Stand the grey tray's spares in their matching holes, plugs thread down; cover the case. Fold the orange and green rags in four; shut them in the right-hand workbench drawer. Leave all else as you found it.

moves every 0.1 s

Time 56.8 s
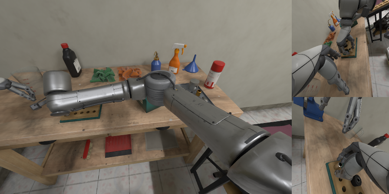C542 R403611347497600501420497559033t515526634i526575636m507575635r489544570e515566335 L368589336500600500427500431104t509510633i525388635m506387635r489387631e347549234 E492542

hold
hold
R501489499
R501476499
R502463499
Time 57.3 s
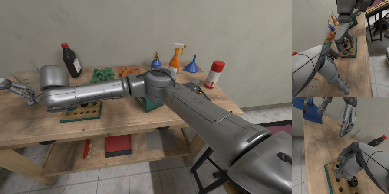C542 R403605347497600501420497559032t515526634i526575636m507575635r489544571e515563336 L368589336500600500427500431104t509510633i525388635m506387635r489387631e347549234 E492542

R504454499e498471502
R511453502e504469505
R521457506500501500500t500499500i500501500m500501500
R534469511t499495500i500505500m500505500
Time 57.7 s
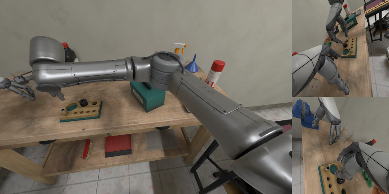C542 R409585349497600502420496560033t515526634i526575636m507576635r489544571e519551338 L368589336500600500427501431104t509510633i525388635m506387635r489387631e347548235 E492542

R543482514t499492500i500508500m500508500
R547492515499501500500t498490500i500511500m500510500
R548498515499501499500t498489500i500511500m500511500
R548500515t498489500i500511500m500511500e543502511
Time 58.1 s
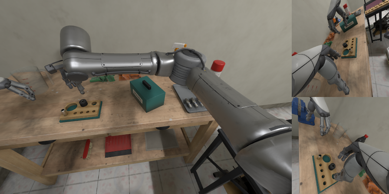C542 R428582356496600501421496561057t513514634i526588636m507588635r489544571e536551344 L368589336500600500427501431104t509510633i525388635m506387635r489387631e347549234 E492542

R548500516500501499500t498489500i500510500m500511500
R549500516m500507500
R549501516499501499500i500504499
R549500516499501499500
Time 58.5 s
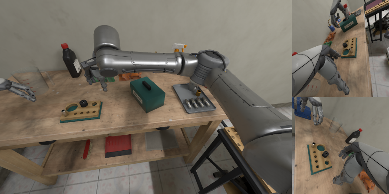C542 R449583363497600501422497562075t511506634i526596636m507596635r489544571e556553347 L368590336500600500427501431104t509510633i525388635m506387635r489387631e347549234 E492542

R549500516
R548500515500501499500
R548499515
R548499516499501499500e540498493
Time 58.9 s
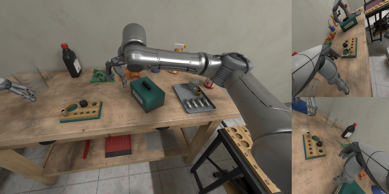C542 R469583371498600501422497563075t511505634i526597635m507596635r489544571e575555346 L368590336500600500427501431104t509510633i525388635m506387635r489387631e347549234 E492542

R548500516499501499500e539497492
R548499516e538498490
R548499515500501500500
R548499515
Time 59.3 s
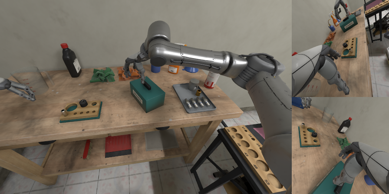C542 R490583378498600501423498564075t511505634i526597635m507596635r489544571e593553341 L368589336500600500427501431104t509510633i525388635m506387635r489387631e347549234 E492542

R548499515500501499500
R548499515500501499500
R548499516499502499500
R548499516
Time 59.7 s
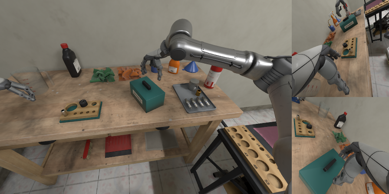C542 R510583385499600500424499566075t511505634i526597635m507596635r489544571e608553333 L367589336500600500427501431104t509510633i525388635m506387635r489387631e347549234 E492542

R548499515
R548499515500501500500
R548499515e522494483 Le500502503
R548500515500501499500
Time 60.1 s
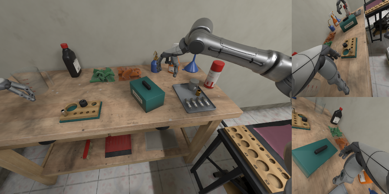C542 R531583392499600500425499566075t511505634i526597635m507596635r489544571e619551325 L367589336500600500427501431104t509510633i525388635m506387635r489387631e346549234 E492542

R548500516500501499500
R547499516
R548499515500501499500
R548500515500502499500
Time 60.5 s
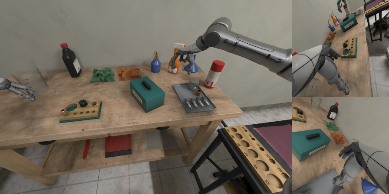C542 R551583400500600500426500567075t511505634i526597635m507596635r489544571e627550319 L367589336500600500427501431104t509510633i525388635m506387635r489387631e346548234 E492542

R547499515
R547503515
R545509515500501500500e506501493
R538521512 Le500504503
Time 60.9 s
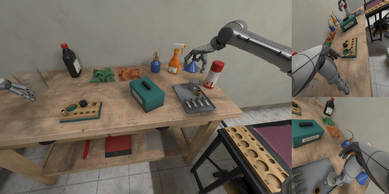C542 R569585406499600500427499568075t511505634i526597635m507596635r489544571e631550314 L367589336500600500427500431104t509510633i525388635m506387635r489387631e346549234 E492542

R529533509500501499500
R516538505e501515499
R506535501e501511499
R501531498 L500500498
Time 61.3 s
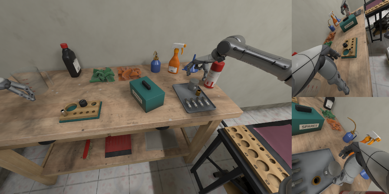C542 R577601409500600500427500569075t511505634i526597635m507596635r489544571e632554313 L367589336500600500427500431104t509510633i525388635m506387635r489387631e346548234 E492542

R500525498
R500519499
R500514499
R500507499
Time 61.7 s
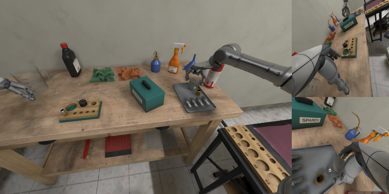C542 R577609409500600500428500569075t511505634i526597635m507596635r489544571e632558313 L367589336500600500427500431104t509510633i525388635m506387635r489387631e346548234 E492542

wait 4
R500499499
hold
hold
R500499499t500501499i500495500m500496500
Rt500503499i500494500m500495500
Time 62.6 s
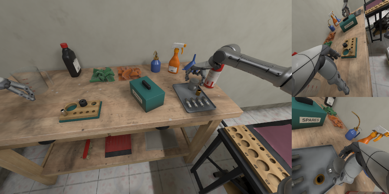C542 R577609409500600500428500569074t511505634i526596635m507596635r489544571e632559313 L367589336500600500427500431104t509510633i525388635m506387635r489387631e346548234 E492542

Rt501503500i500494500m500495500
Rt501506500i500494500m500495500
Rt501506500i500494500m500495500
Ri500494500m500495500
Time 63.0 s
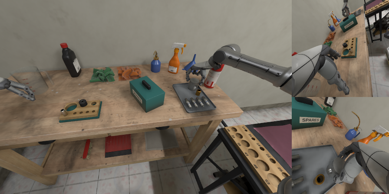C542 R576609409500600500428500569059t512512634i526587635m507588635r489544571e632559313 L367589336500600500427500431104t509510633i525388635m506387635r489387631e346548234 E492542

Rt501505500i500495500m500495500
Rt501505500i500495500m500495500
Ri500495500m500495500
Rt500499500i499500500m500495500
Rm500498500
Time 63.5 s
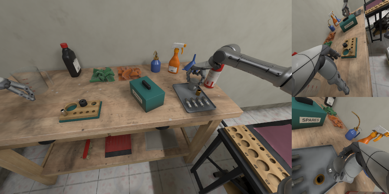C542 R577609409500600500428500569052t513514634i526583635m507582636r489544571e632559313 L367589336500600500427500431104t509510633i525388635m506387635r489387631e346548234 E492542

Rt501509500i499496500m500497499r500500499
Rt502520498i499492499m500494498r500500497
Rt502526496i499488498m500490497
Rt502524496r500500497
Rt502524496i499487498m500488497r500500497
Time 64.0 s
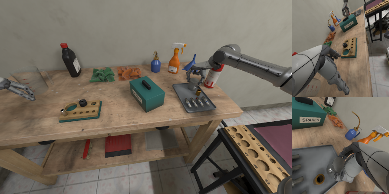C542 R577609409500600500428500569049t513517634i525582635m507582635r489544568e632559313 L367589336500600500427500431104t509510633i525388635m506387635r489387631e346548234 E492542

Rt502524496r500500497
Rt502524495r500500497
Rt502524495r500501497
R500493499t502524495r500501497
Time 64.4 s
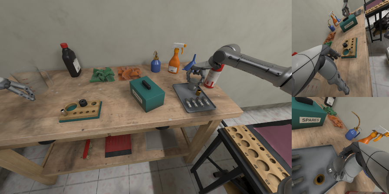C542 R577609409500600500428500569049t513517634i526582635m507581635r489544565e632559313 L367589336500600500427500431104t509510633i525388635m506387635r489387631e346548234 E492542

R500483499t502524495r500501497
R500469499t502524496r500501497
R500456498t502524496
R499448498t502524496r500501499
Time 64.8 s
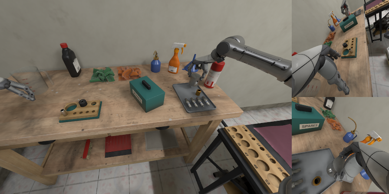C542 R576597409500600500428500569049t513517634i526582635m507581635r489545561e632554313 L367588336500600500427500431104t509510633i525388635m506387635r489387631e346548234 E492542

R497447498t502524495
R489452496t502524495e493479506
R477458493t502524495e490482510
R465468489t502524495e489488511
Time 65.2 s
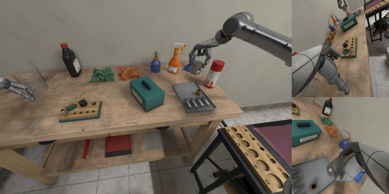C542 R571577407500600500428500569049t513517634i526582635m507581635r489546561e630545315 L367589336500600500427500431104t509510633i525388635m506387635r489387631e346548234 E492542

R456481487t502524495
R452492486t502524495
R452498486t502524495
R451499485t502524495
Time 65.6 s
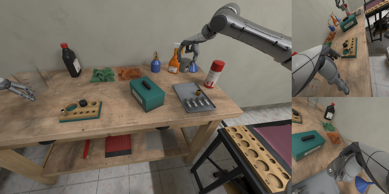C542 R551572402501600500428501569049t513517634i526582635m507581635r489546561e625544320 L367589336500600500427500431104t509510633i525388635m506387635r489387631e346548234 E492542

R451499485t502524495
R451498485t502524495
R452499485t502524495
R452499485t502524495e475501519
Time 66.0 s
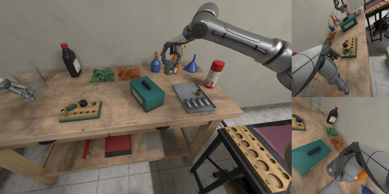C542 R529573396501600500428501569049t513517634i526582635m507581635r489546561e616546327 L367589336500600500427500431104t509510633i525388635m506387635r489387631e346548234 E492542

R452498486t502524495e473500519
R452499486t502524495e469500520
R452499485t502524495e468501519
R452499485t502524495e466500518
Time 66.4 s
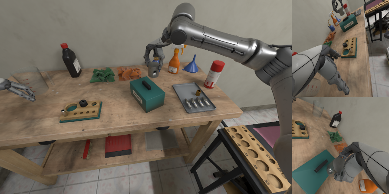C542 R508573390501600500428501569049t513517634i526582635m507581635r489546561e604546335 L367589336500600500427500431104t509510633i525388635m506387635r489387631e347548234 E492542

R452499486t502524495
R452499486t502524495
R452498485t502524495
R452499485t502524495
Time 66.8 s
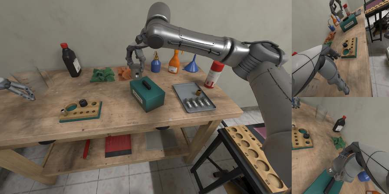C542 R486572384501600500428501569049t513517634i526582635m507581635r489546561e588545342 L367589336500600500427500431104t509510633i525388635m506387635r489387631e347548234 E492542

R452499485t502524495
R453498486t502524495
R452498486t502524495e455496507
R452499485t502524495e454496505
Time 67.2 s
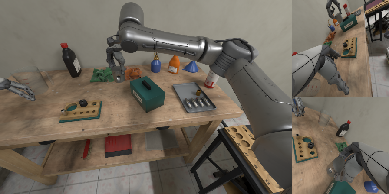C542 R465573378501600499428501569049t513517634i526582635m507581635r489546561e569544346 L368589336500600500427500431104t509510633i525388635m506387635r489387631e347548234 E492542

R452498485t502524495e454497502 Le499506505
R453499485t502524495e454497500
R453499486t502524495e454496497
R452498486t502524495
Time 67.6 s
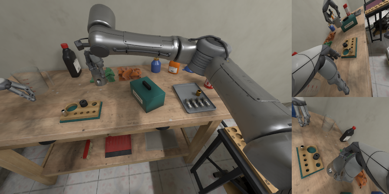C542 R446573372501600499428501569048t513517634i526582635m507581635r489546561e549542346 L368589336500600500427500431104t509510633i525388635m506387635r489387631e347549234 E492542

R452498485t502524495
R452498485t502524495
R453499486t502524495
R453502486t502524495
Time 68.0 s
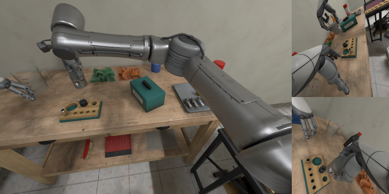C542 R422573366501600499427501569048t513517634i526582635m507581635r489546561e528540341 L368589336500600500427500431104t509510633i525388635m506387635r489387631e347549234 E492542

R455508486t502524495
R461519488t502524495e462508483
R472533492t502524495e471517487
R485540495t502524495e483525493
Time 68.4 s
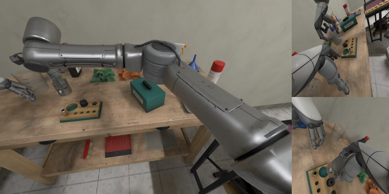C542 R405581361501600500428501569048t513517634i526582635m507581635r489546561e512543335 L368589336500600500427500431104t509510633i525388635m506387635r489387631e347549235 E492542

R496540498t502524495e495526499
R501534500t502524495e498523500
R502530499t502524495i498487497e498520499
R502523499t502524495e499515499
